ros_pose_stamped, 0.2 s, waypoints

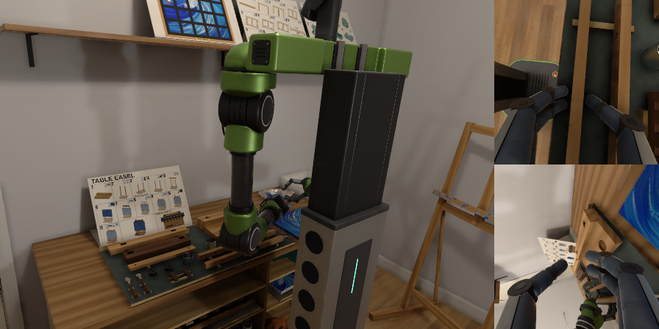R 419 -307 192, 70 60 -39, -35 -20 -92, 26, tips 0 -22 145, 12 21 146, -12 21 146. L 315 6 35, 0 41 -91, 100 0 0, 26, tips 0 22 146, 12 -21 147, -12 -21 147. Base. Camera -619 762 773, 75 -59 -29, -61 -79 6
right_pose: {position: {x: 0.4192, y: -0.3072, z: 0.1917}, orientation: {x: -0.744, y: 0.377, z: -0.212, w: 0.509}}
right_gripper: {position: 0.0260}
right_thumb: {thumb_x: 0.0000, thumb_y: -0.0221, thumb_z: 0.1454}
right_index: {index_x: 0.0115, index_y: 0.0210, index_z: 0.1462}
right_middle: {middle_x: -0.0115, middle_y: 0.0210, middle_z: 0.1462}
left_pose: {position: {x: 0.3151, y: 0.0059, z: 0.0352}, orientation: {x: -0.691, y: -0.692, z: -0.148, w: 0.149}}
left_gripper: {position: 0.0258}
left_thumb: {thumb_x: 0.0000, thumb_y: 0.0221, thumb_z: 0.1457}
left_index: {index_x: 0.0115, index_y: -0.0208, index_z: 0.1467}
left_middle: {middle_x: -0.0115, middle_y: -0.0208, middle_z: 0.1467}
base: {forward: 0.0000, left: 0.0000, turn_left: 0.000}

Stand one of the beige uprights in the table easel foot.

right_pose: {position: {x: 0.4192, y: -0.3072, z: 0.1915}, orientation: {x: -0.744, y: 0.377, z: -0.212, w: 0.509}}
right_gripper: {position: 0.0265}
right_thumb: {thumb_x: 0.0000, thumb_y: -0.0222, thumb_z: 0.1450}
right_index: {index_x: 0.0115, index_y: 0.0213, index_z: 0.1463}
right_middle: {middle_x: -0.0115, middle_y: 0.0213, middle_z: 0.1463}
left_pose: {position: {x: 0.3151, y: 0.0059, z: 0.0352}, orientation: {x: -0.691, y: -0.692, z: -0.147, w: 0.149}}
left_gripper: {position: 0.0151}
left_thumb: {thumb_x: 0.0000, thumb_y: 0.0167, thumb_z: 0.1457}
left_index: {index_x: 0.0115, index_y: -0.0163, index_z: 0.1467}
left_middle: {middle_x: -0.0115, middle_y: -0.0158, middle_z: 0.1467}
